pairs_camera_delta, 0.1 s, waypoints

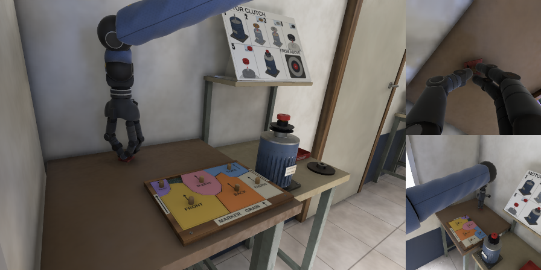R -258 54 730, -7 94 32, 96 15 -25, 2, tips 0 -13 177, 15 14 179, -15 9 177. Camera 337, 6 -94 -32

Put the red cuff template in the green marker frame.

position x=+0 y=-2 z=-1 grip=-2 thumb thumb_x=+0 thumb_y=+6 thumb_z=-2 index index_x=+0 index_y=-7 index_z=-2 middle middle_x=+0 middle_y=-1 middle_z=+1
